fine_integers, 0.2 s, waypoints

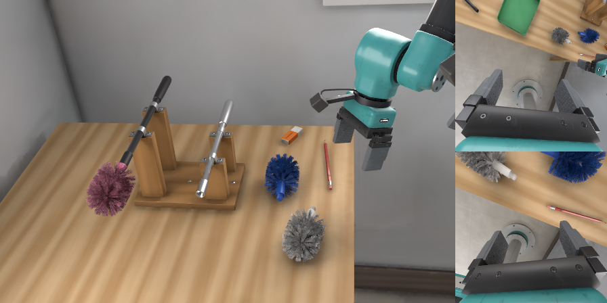R 613 -122 919, 22 14 -96, 43 -90 -3, 94. L 513 192 1144, 44 -5 -90, 1 -100 6, 94. Camera 730 769 1575, 12 -80 -59, -99 -7 -10
61305,-12158,91905,-29538,-6648,-3856,9400,51268,19153,114431,30009,394,6976,9400

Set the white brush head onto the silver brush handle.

61811,-11229,91303,-30065,-8844,-3727,9400,51266,19155,114428,30007,388,6974,9400
